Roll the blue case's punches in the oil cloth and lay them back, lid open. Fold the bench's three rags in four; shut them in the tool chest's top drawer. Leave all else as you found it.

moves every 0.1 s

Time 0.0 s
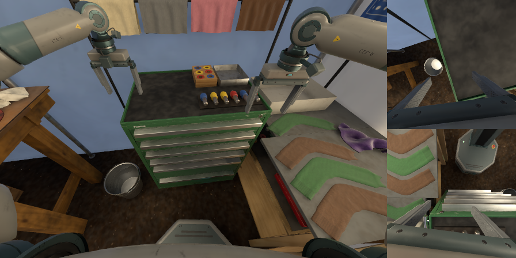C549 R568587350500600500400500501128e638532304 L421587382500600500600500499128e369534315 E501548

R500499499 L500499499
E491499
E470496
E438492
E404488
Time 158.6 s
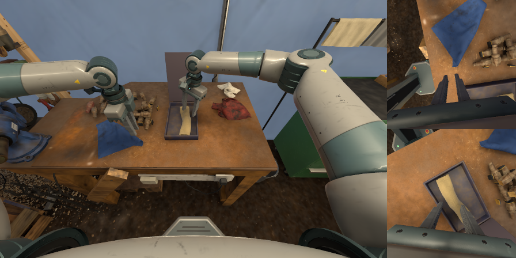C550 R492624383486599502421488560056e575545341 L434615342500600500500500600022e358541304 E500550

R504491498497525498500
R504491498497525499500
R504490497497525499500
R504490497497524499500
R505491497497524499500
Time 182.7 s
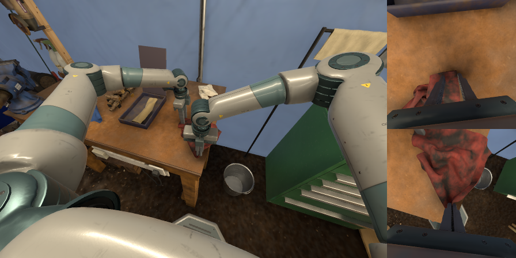C550 R505641330500600501599500487003e583540320 L484647390503600499523500597040e408560353 E518550

hold
L500501499
L501501499
L501501499
L501501499500500500497
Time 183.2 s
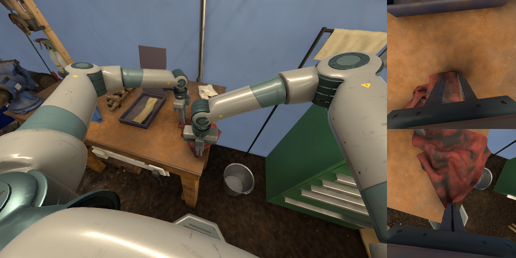C550 R505641330500600501599500487003e583540320 L484648391503600499523500597040e408560353 E518550

hold
hold
hold
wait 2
L500501499500500500490
L500502499500500500490
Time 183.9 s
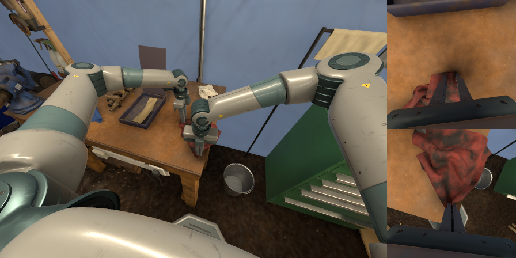C550 R505641330500600501599500487003e583540320 L484648391503600499523500597027e408560353 E518550

L500502499500500500490
L500501499501500500490
L500502499501500500491
L500502499501500500491
L500502499500500500494
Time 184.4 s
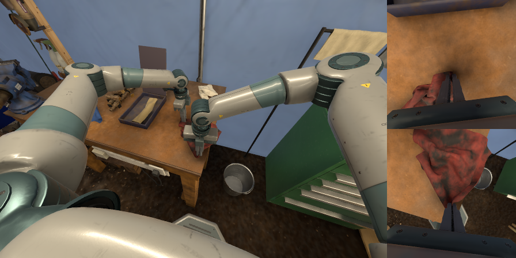C550 R505641330500600501599500487003e583540320 L484648391503600499523500597005e408560353 E518550

hold
hold
hold
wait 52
R501499499500500500535 L500500499
L500498499
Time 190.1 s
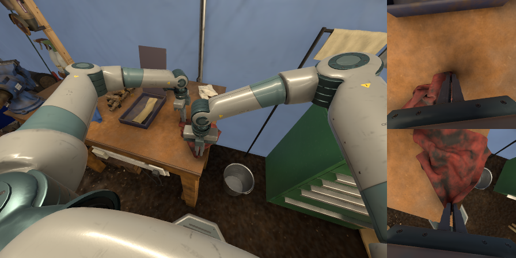C550 R505641330500600501599500487023e583540320 L484648391503600499523500597004e408560353 E518550

L499495499
L499492499500499499495
L498489499
L499488499
L499489499501500500500
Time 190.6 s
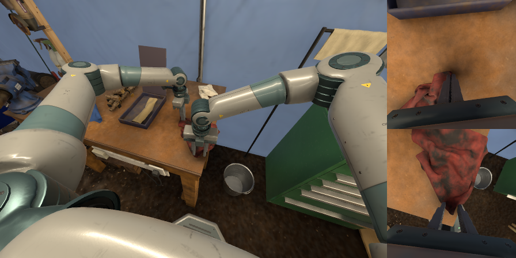C550 R505641330500600500599500487038e583540320 L483645391504600499522500597002e407559353 E518550

L500491499
L500494499
hold
hold
R500499498
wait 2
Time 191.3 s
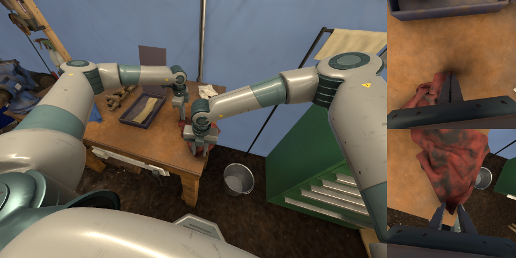C550 R505641330500600500599500487038e583540320 L483643391504600499523500597002e406558353 E518550

hold
R504493500 L495498500500501500500
R508486501 L490497502500502500500
R513475503 L482496505500503500500
R517468504 L476494507500504500500
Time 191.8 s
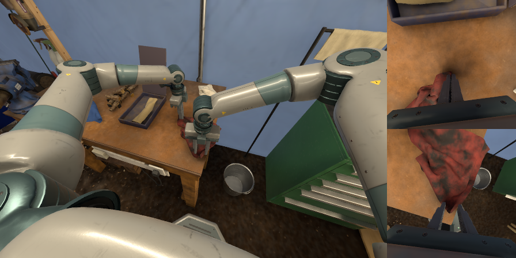C550 R507638330500600501599500487038e585538319 L480643391504600499524500597002e404558352 E518550

R519464506500499500500 L473494508500505500500
R519465507500496500500 L473494508500505501500
R516473510500491500500 L476496507500504501500
R512480514500486500500 L481497506
R510489517500482500500 L485498505
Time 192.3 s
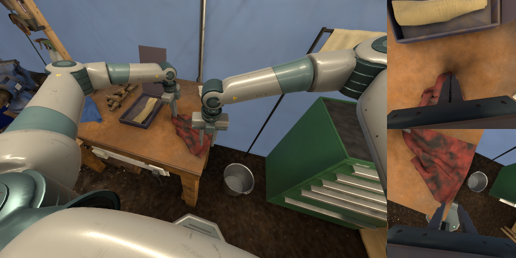C550 R513627334500600501600500494038e592531316 L471641395503600499530500596002e399557350 E518550

R507494519501478501500 L488498504
R505498520501477501500 L490499503
R504499520501476501500 L491499502
R504499520501475500500 L491499502
R505499520501475500500 L491499502
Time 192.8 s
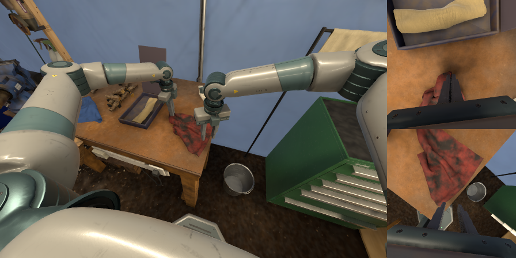C550 R515625343499600501596501528038e593533316 L466641397503600499530500595002e396557348 E518550

R505499520501475500500 L491499503
R505499521502475501500 L491499503
R504499521502475501500 L492499503
R504499521502475501500 L492499502
R504499520501475501500 L492499502
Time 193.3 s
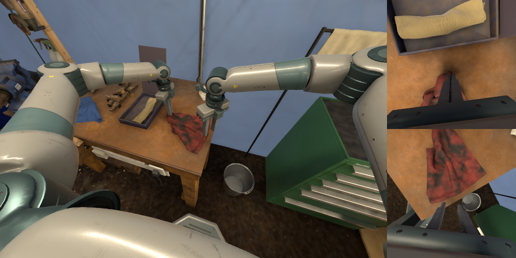C550 R517625351498600502584501555038e594536316 L463641398503600499530500595002e394557347 E518550

R504499520501475501500 L491499502
R504499520501475500500 L491499503
R505499520501475500500 L491499503
R504500520501475500500 L491499503
R504500520501475501500 L491499502
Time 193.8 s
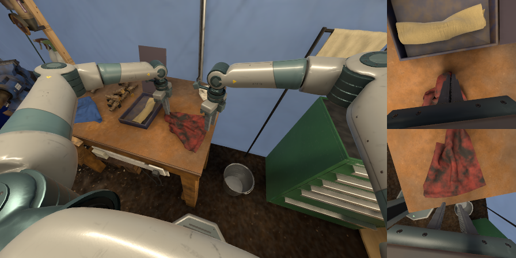C550 R518625360496600501558501581038e593539317 L459642400503600499530500595002e393557346 E518550

R504499520502475501500 L491499502
R504499520502476501500 L491499502
R504499517502479501500 L493499502
R503499513501483500500 L494499501
hold
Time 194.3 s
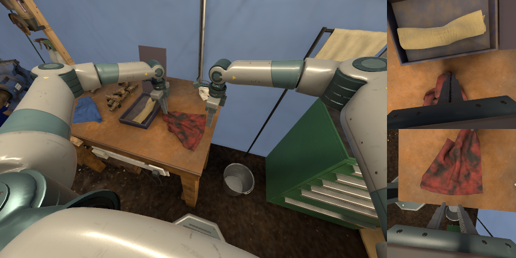C550 R519625367495600502533500595038e592541317 L456642401503600499530500595002e391557346 E518550

R501499503
hold
R501499499
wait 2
R499502507500498500500
R497507516500496500500
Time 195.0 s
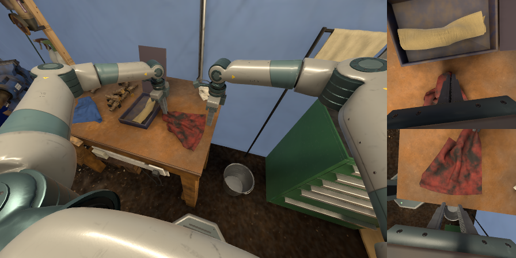C550 R519625368495600502530500595038e591542318 L455642401503600499530500595002e391557345 E518550

R494513530500493500500
R491518541501491500500
R489521549501489499500
R489522551501488499500
R489522551501488499500
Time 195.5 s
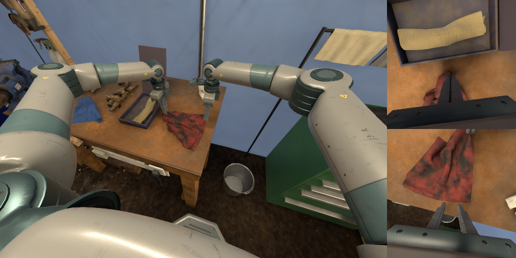C550 R515633385496600500517501599038e577550321 L455642401503600499530500595002e391557345 E518550

R490522548502489499500
R492522540502491499500
R494522531502493499500
R497522518
R499521509
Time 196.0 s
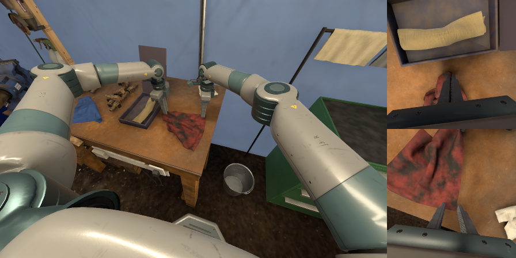C550 R513642399496600500507500600038e554560323 L456642401503600499530500595002e391557345 E518550

R501518502
R501514499
R501509498
hold
hold
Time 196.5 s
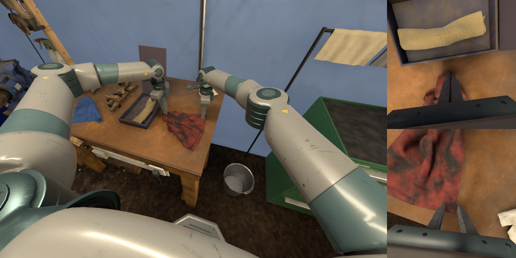C550 R512647400496600501506499600038e550564322 L456642401503600499530500595002e391557345 E518550

hold
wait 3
R501498496
hold
hold
hold
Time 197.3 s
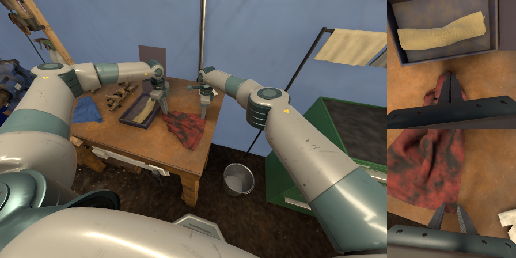C550 R513647399497600501506499600038e551563322 L455642401503600499530500595002e391557345 E518550

hold
R501499497
R501500497
R501502497
R501503497
R501503497
hold
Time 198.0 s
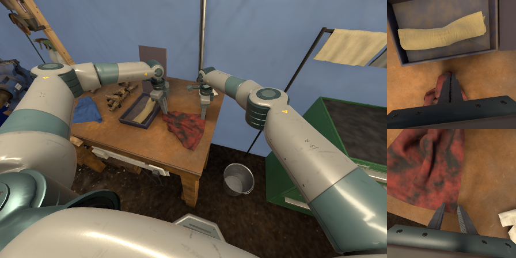C550 R513647400497600501506499600038e551564322 L455642401503600499530500595002e391557346 E518550

hold
hold
R501503497500499500462
hold
R501502497
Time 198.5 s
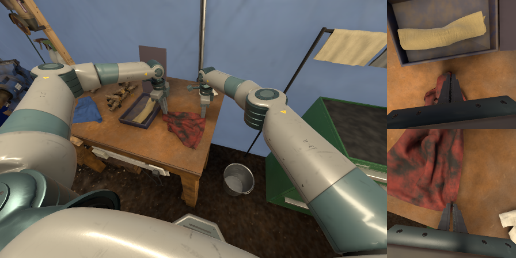C550 R513647400497600501506500600002e550564322 L456642401503600499530500595002e391557346 E518550

R501502498501500501500
hold
hold
hold
hold
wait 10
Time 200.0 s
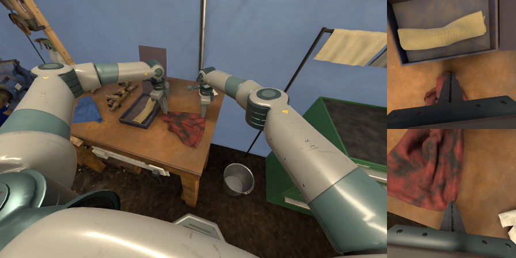C550 R513647400496600501506499600002e551564322 L456642401503600499530500595002e391557346 E518550

R502496494500502500500 L502495500
R502490489500505501500 L503490501500501499500
R504479482500508501500 L506483502
R505469477500511502500 L508478503500501498500
R506463473500512502500 L509474503
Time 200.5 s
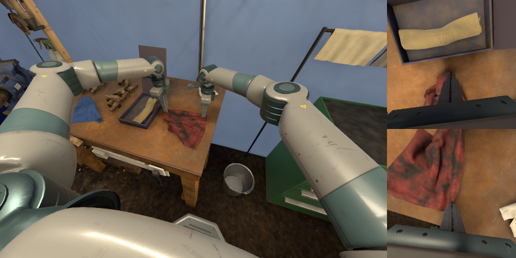C550 R513642395496600502514499599002e561559322 L457637402504600499531500595002e392556345 E518550

R506462472500513502500 L509472503499500498500
R505461473500512502500 L508471502
R504460475500511502500 L506470501500500498500
R503459479500509501500 L504466498501500498500
R502458481501506500500 L502462496502500498500
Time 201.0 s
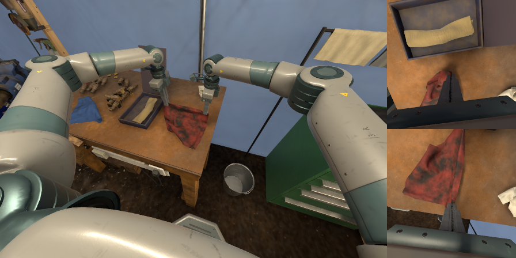C550 R515629387494600503527498596002e576548321 L459628403507600498531500595002e392552346 E518550

R500456485502503500500 L499458493503500499500e492481495
R500455487503501499500 L497456491503500499500e492479495
R499455488503501499500 L496455490503500499500
R499454489503500499500 L497454490503500499500
R500454489503500499500 L497454491503500499500
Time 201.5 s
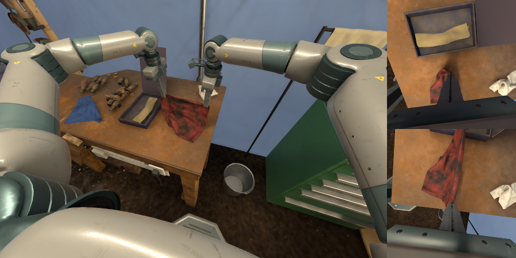C550 R514609382495600508530494595002e581536320 L458609400509600503530495595002e388543343 E518550

R500454490503500499500 L497454491504500499500
R500455491503500499500 L497454492
R500455493503500498500 L498454493503500499500
R501454495503500498500 L498453496503500499500
R501453497503500499500 L499454497503500499500
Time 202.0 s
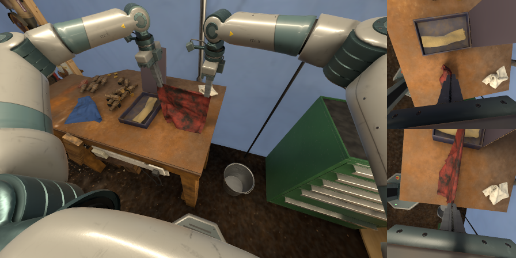C550 R514594380496599511530490595002e582525317 L457593398510599507530491595002e384537341 E518550

R501454497503500499500 L500454498503500500500
R501455497503500499500 L500454498503500500500e504480499
R502460498 L501460499503500500500
R502468498502500499500 L500467499
R501479498 L500479499
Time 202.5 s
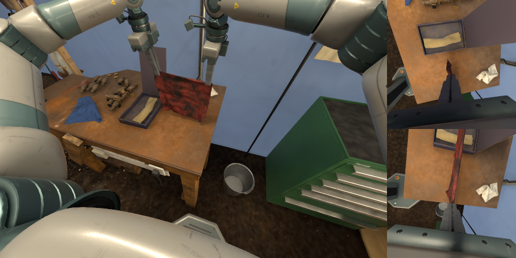C550 R514577380497599515530486595002e582516315 L457576398511599510530487594002e385531340 E518550

hold
hold
hold
hold
hold
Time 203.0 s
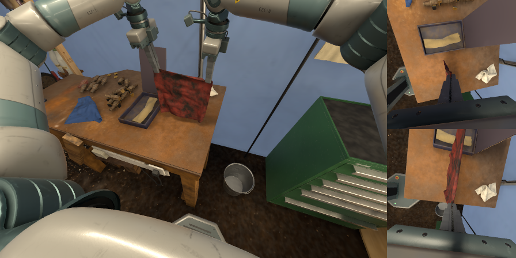C550 R514575379497599515529486595002e582515314 L457575398511599510530487594002e385529340 E518550

hold
hold
hold
hold
hold
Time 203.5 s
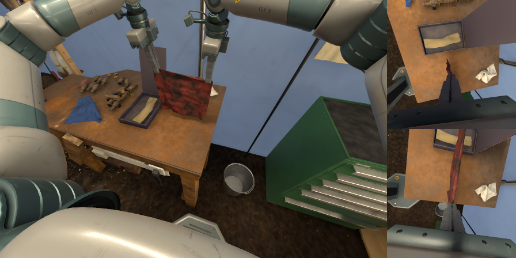C550 R514575379497599515529486595002e582515314 L457575398511599510530487594002e385529340 E518550

hold
hold
hold
hold
hold
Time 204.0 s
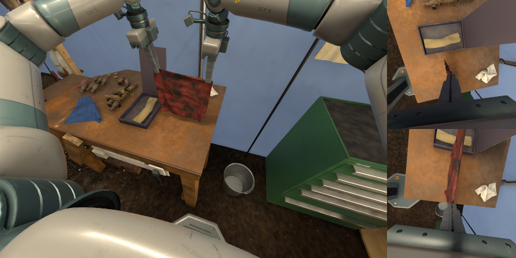C550 R514575379497599515529486595002e582515314 L457575398511599510530487594002e385529340 E518550

hold
hold
hold
hold
hold
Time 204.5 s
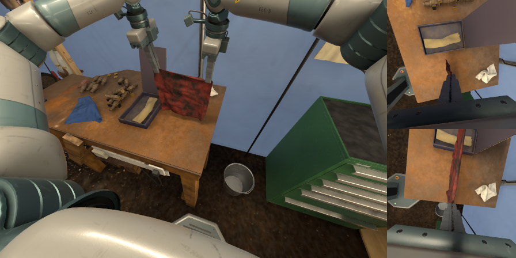C550 R514575379497599515529486595002e582515314 L457575398511599510530487594002e385529340 E518550

hold
hold
hold
hold
hold
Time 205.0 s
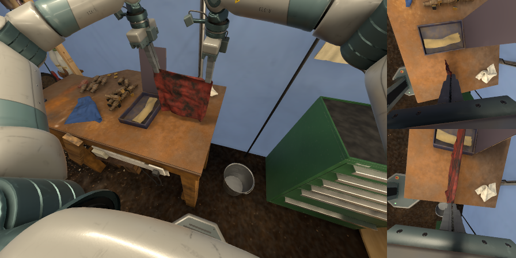C550 R514575379497599515529486595002e582515314 L457575398511599510530487594002e385529340 E518550

hold
hold
hold
hold
hold
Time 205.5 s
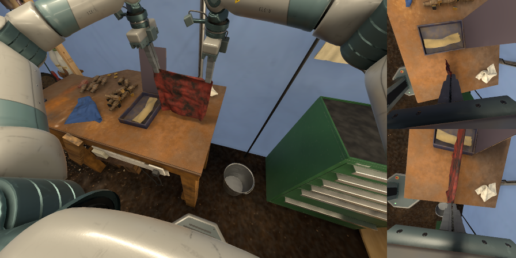C550 R514575379497599515529486595002e582515314 L457575398511599510530487594002e385529340 E518550

hold
R503501503 L503500503501500500500
R505502509501501499500 L505501508
R507504517 L508503516502500500500
R509505524502501499500 L510505522502500500500
R510506529502500499500 L511507526503500500500
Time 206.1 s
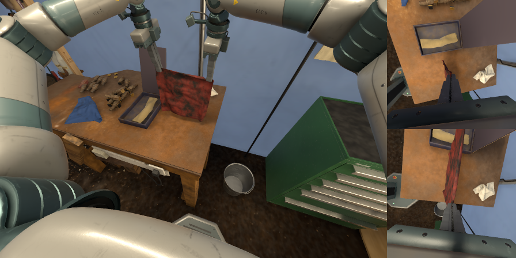C550 R516576385498599516530485594002e580516315 L459576403511599512530486594002e388530342 E518550

R510506530 L512507527503500499500
R509509526502500499500 L511509524
R506512519 L509512518503500499500
R503517509502500499500 L505517509
R501521500 L502522499
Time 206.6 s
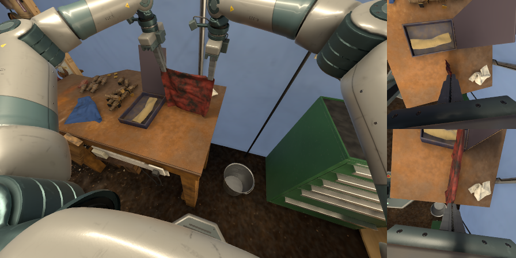C550 R518581393499598518530483594002e575520317 L462581411512598514530483594002e393532345 E518550

R498524490 L498524490
R496525484 L496525484500499500500
R495524478 L494524479e487508494
R494523476499501501500e509507500 L494523476499500500500e485508492
R493522474 L493521474499500500500e485508492
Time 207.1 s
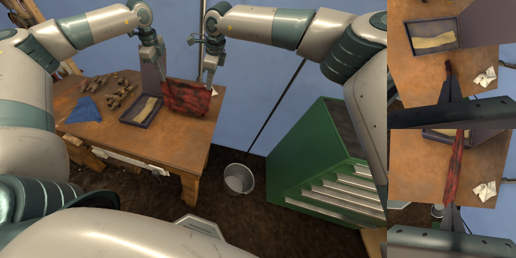C550 R516591388499598518530483594002e580524317 L460591405512598515530482594002e388535342 E518550

R493521473498500501500 L493521473
R492521473 L492521473499500501500
R493521473 L492521473498500501500
R493521473499500501500 L493521473
R493521473 L493521474
